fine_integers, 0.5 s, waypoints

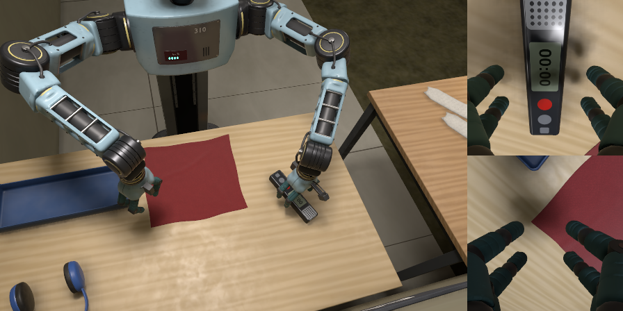R 522 -210 138, 0 1 -100, -67 74 1, 40, tips 19 -28 131, 19 28 131, -19 28 131, -19 -28 131. L 571 236 48, 0 0 -100, 35 -94 0, 80, tips 19 48 131, 19 -48 131, -19 -48 131, -19 48 131. Base. Camera 904 -123 964, -47 19 -86, 26 96 7
52186,-21037,13817,-11254,29329,88,3997,1857,-2815,13112,1857,2802,13146,-1857,2802,13146,-1857,-2803,13146,57064,23614,4757,30900,5631,-49,8021,1858,4830,13129,1857,-4811,13118,-1857,-4800,13083,-1857,4787,13116,0,0,0

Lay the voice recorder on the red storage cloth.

52179,-21043,13818,-11255,29334,84,4039,1857,-2844,13143,1857,2840,13152,-1857,2841,13152,-1857,-2841,13152,57093,23653,1775,30936,5634,64,8016,1858,4852,13127,1857,-4839,13106,-1857,-4838,13079,-1857,4822,13064,3,2,0
